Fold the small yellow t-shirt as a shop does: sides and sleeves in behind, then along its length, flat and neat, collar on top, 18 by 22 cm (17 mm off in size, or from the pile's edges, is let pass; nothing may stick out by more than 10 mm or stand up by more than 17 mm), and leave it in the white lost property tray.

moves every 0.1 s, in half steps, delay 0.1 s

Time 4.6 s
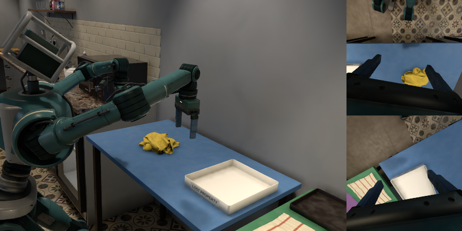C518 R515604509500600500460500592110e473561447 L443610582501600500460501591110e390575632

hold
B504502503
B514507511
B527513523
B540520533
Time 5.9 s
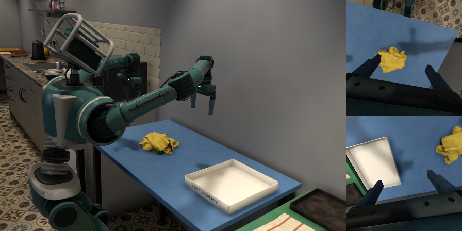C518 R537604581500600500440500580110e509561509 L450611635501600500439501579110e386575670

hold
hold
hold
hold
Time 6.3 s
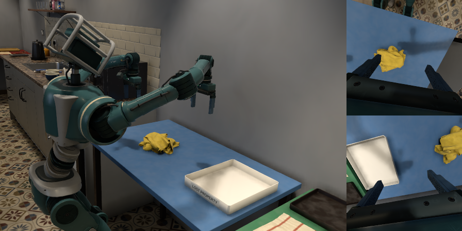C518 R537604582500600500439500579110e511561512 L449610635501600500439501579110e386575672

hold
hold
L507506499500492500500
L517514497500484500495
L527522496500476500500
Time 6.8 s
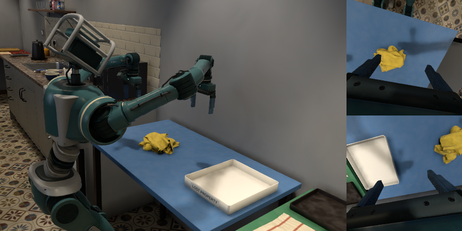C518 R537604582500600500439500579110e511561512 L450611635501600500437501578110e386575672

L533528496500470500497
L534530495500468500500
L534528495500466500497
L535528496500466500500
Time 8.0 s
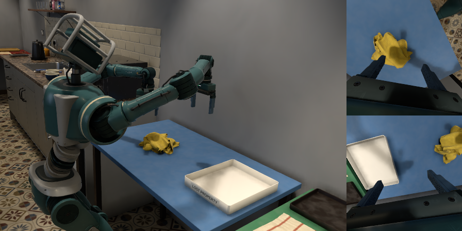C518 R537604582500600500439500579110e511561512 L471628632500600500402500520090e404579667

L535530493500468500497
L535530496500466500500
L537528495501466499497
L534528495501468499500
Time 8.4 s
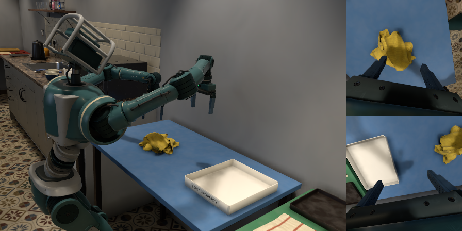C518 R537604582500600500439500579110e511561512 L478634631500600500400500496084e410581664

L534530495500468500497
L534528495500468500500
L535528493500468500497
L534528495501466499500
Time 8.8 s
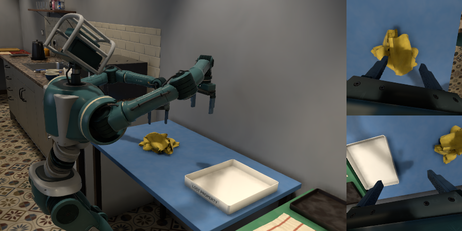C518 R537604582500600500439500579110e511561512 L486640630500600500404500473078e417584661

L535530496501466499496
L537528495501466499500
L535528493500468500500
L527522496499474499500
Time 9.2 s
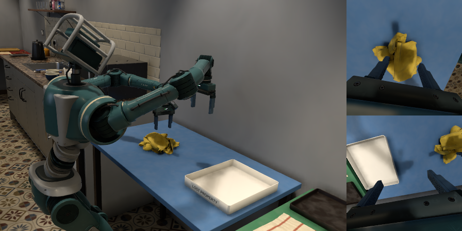C518 R537604582500600500439500579110e511561512 L493646629500600501413500450071e423587656

L518516499499482499500
L510508499
hold
hold
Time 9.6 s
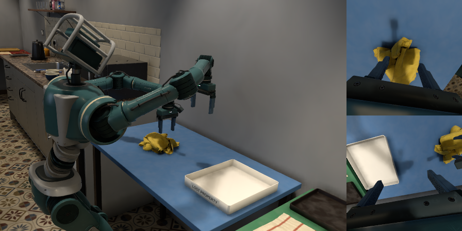C518 R537604582500600500439500579110e511561512 L497649629500600500421500439071e426589654

hold
L510502519500500500497
L522506537500500500493
L536514554
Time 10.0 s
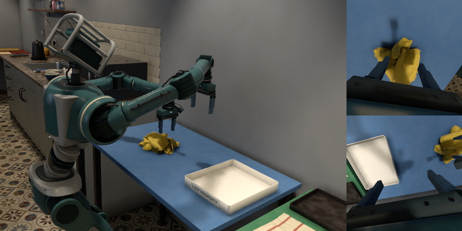C518 R537604582500600500439500579110e511561512 L498649630500600500421500439068e427589653

L540520561500500500495
L540528561
L535528553
L522520531
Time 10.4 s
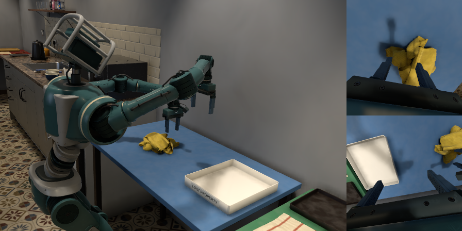C518 R537604582500600500439500579110e511561512 L506653641500600499421499439059e431593649

Le506520494
Le500528500
Re501502499 L500500500e499530501
L504506504503500500496e503528494
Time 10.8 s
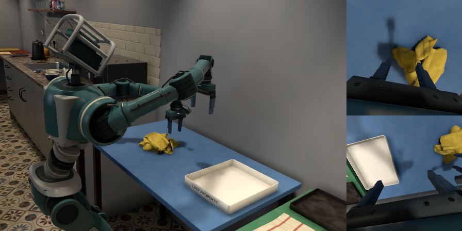C518 R537604582500600500439500579110e511561512 L509656645500600499421500439059e433598646

L511524517
L518538524
L518548524
L514554517
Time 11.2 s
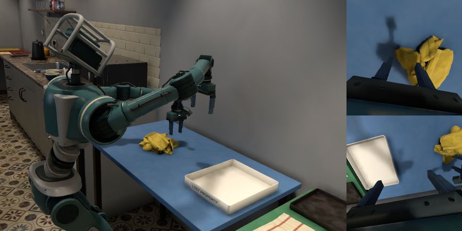C518 R537604582500600500439500579110e511561512 L511660648500600500421500439055e436603643

L511566514
L510566510
L504556504e534526417
L500536500e525514434
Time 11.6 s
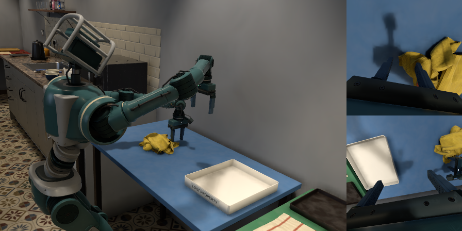C518 R537604582500600500439500579110e511561512 L513673651500600500421500439055e441609632

L496520499500500500500e512510466
Le503506494
L500508503
hold
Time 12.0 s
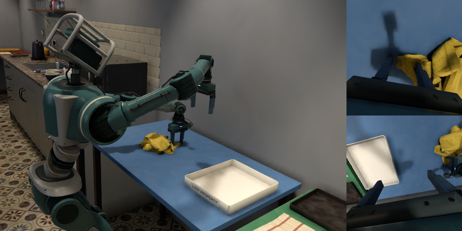C518 R537604582500600500439500579110e511561512 L513677651500600500421500439055e444610623

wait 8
L500506503
hold
hold
L500506503500500500493
hold
hold
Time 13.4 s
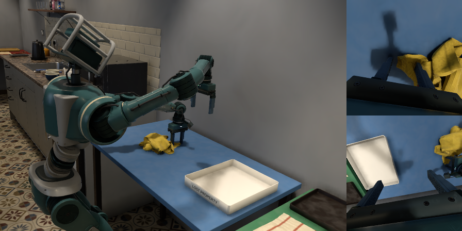C518 R537604582500600500439500579110e511561512 L513677651500600500421500439053e444610624

hold
L501506501501498499493
hold
L501506501
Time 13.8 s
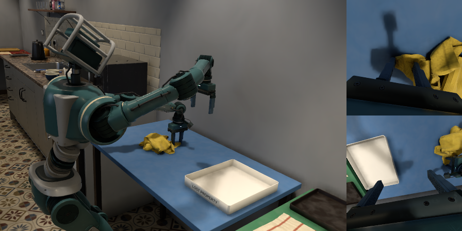C518 R537604582500600500439500579110e511561512 L513677651500600500421500439041e444610624

hold
L501508501500500500493
hold
hold
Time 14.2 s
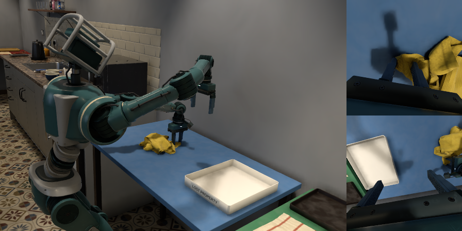C518 R537604582500600500439500579110e511561512 L513677651500600500421500439034e444611623

hold
L500506503500500500492
hold
hold
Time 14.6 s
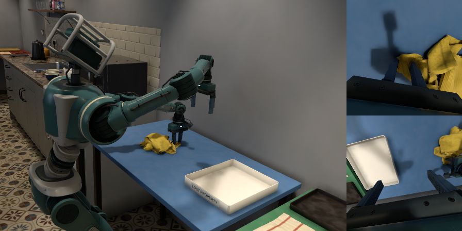C518 R537604582500600500439500579110e511561512 L513677651499600500421499439027e444610624

hold
L503506503501500499493
hold
hold
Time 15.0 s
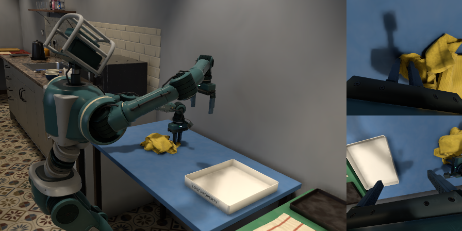C518 R537604582500600500439500579110e511561512 L513677651500600500421500439020e444610624

hold
L501508501500498500493
hold
L500506503
hold
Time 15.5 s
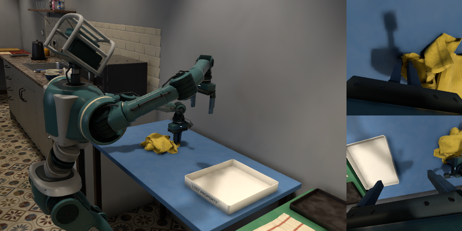C518 R537604582500600500439500579110e511561512 L513677651500600500421500438014e444610625

L500506503500500500494
hold
hold
hold
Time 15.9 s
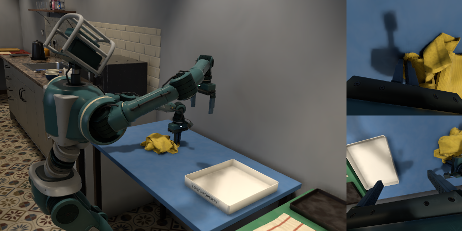C518 R537604582500600500439500579110e511561512 L513677651500600500421500439007e444610625

hold
hold
L499508501
hold
L499506501
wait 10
L499508501
hold
hold
L499506501
hold
hold
hold
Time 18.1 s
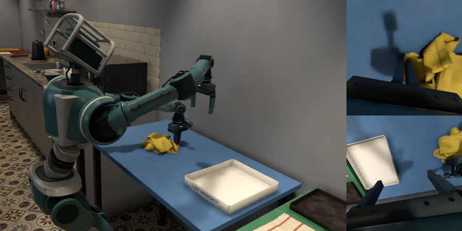C518 R537604582500600500439500579110e511561512 L513677651500600500421500439007e444610625

hold
hold
L500508500
hold
L499506501
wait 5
L499508501
hold
hold
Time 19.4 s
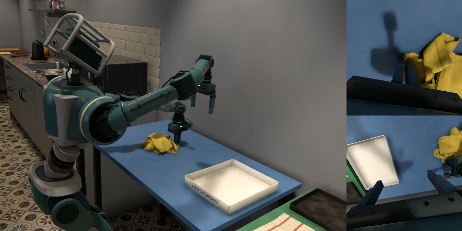C518 R537604582500600500439500579110e511561512 L513677651500600500421500439007e444610624

hold
L499506501
hold
hold
hold
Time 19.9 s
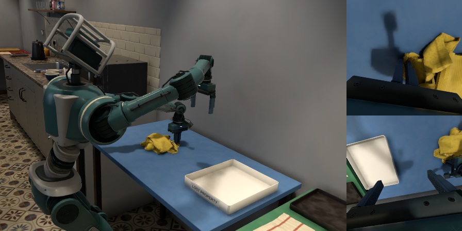C518 R537604582500600500439500579110e511561512 L513677651500600500421500439007e444610624

L499508501
hold
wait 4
L500506503
hold
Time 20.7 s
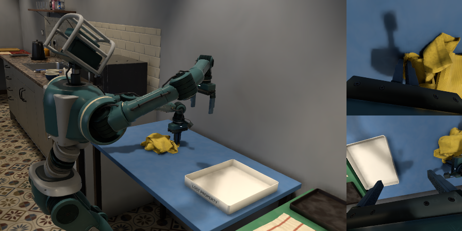C518 R537604582500600500439500579110e511561512 L513677651500600500421500439007e444610623

hold
L500508500
hold
L499506501
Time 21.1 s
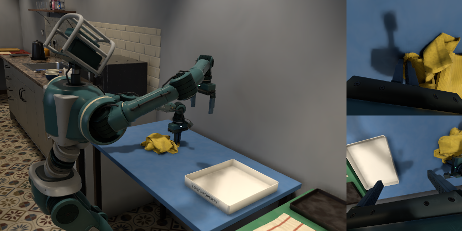C518 R537604582500600500439500579110e511561512 L513677651500600500421500439007e444610624

hold
hold
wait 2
L500496500e484494544
L496486496
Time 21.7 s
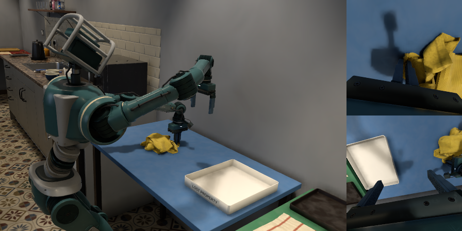C518 R537604582500600500439500579110e511561512 L513677651500600500421500439007e444610624

L492478494
L489460489
L486434483500500500495
L483418480
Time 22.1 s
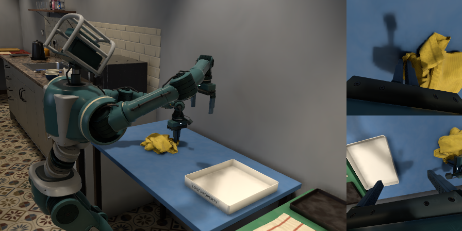C518 R537604582500600500439500579110e511561512 L512670649500600500421500439007e438607638

L482412479
L483412477497498497500
L482412476494494494500
L482414476490488490500e470468538
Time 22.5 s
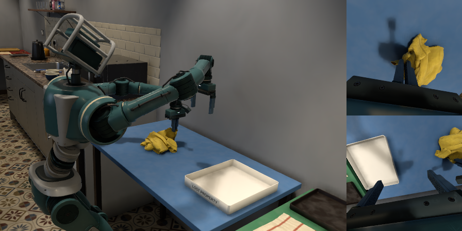C518 R537604582500600500439500579110e511561512 L508652645502600500422501438005e433596647

L483414474487486487500
L483414474486484486500
L482414473485482484500
L482412473485482484500
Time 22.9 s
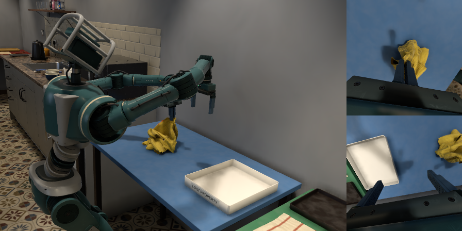C518 R537604582500600500439500579110e511561512 L504634639511599492429503430004e425590655

L482412473485482484500
L483414474485484484500
L485412476485484484500
L486412477485482484500
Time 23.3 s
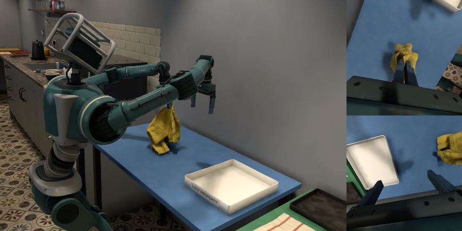C518 R537604582500600500439500579110e511561512 L500616634525596484438503422004e417584661

L486410477485482484500
L489410480485484481500
L490408481488484479500
L490410481490484476500
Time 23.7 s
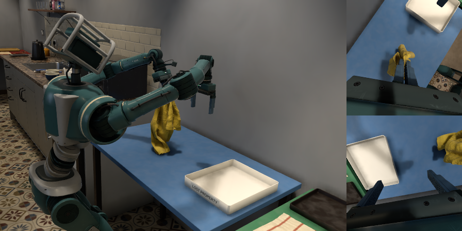C518 R537604582500600500439500579110e511561512 L497597629539589477448501415004e411578663

L492406483492484474500
L493408484490484476500
L493406484490484476500e472466500
L492406486490484476500
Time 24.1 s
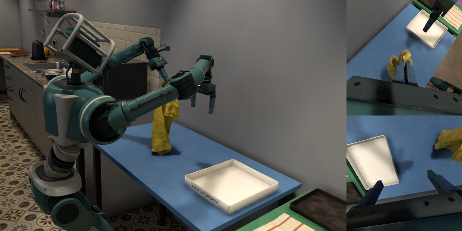C518 R537604582500600500439500579110e511561512 L495578626556580477459503409004e405573665

L490404487492484474500
L493404487492484474500
L493406487492486474500
L494406489490486476500
